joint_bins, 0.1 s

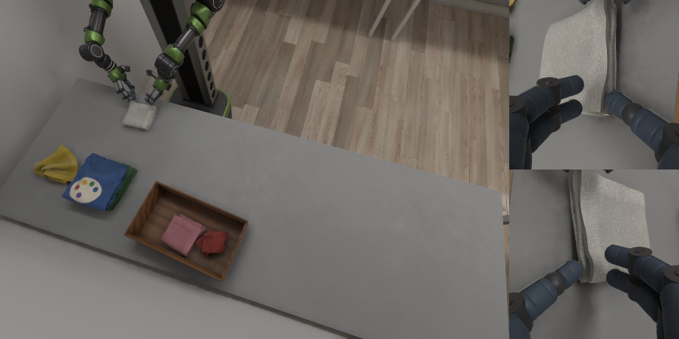R joints -8 -24 99 25 -78 -24, 348 -69 830, 52 57 -63, 74 6 67, 19, tips 0 -19 145, 12 18 146, -12 17 146. L joints -21 -26 101 25 -68 -4, 340 41 831, 61 -48 -63, -74 -6 -67, 18, tips 0 18 145, 12 -17 147, -12 -17 146. Torso joints 757. Base. Camera 894 734 1835, -33 -9 -94, -28 96 1

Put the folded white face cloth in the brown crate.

128 128 128 128 128 128 38 128 128 128 128 128 128 128 128 128 128 128 128 128 128 128 37 128 128 128 128 128 128 128 128 128 128 128 128 128
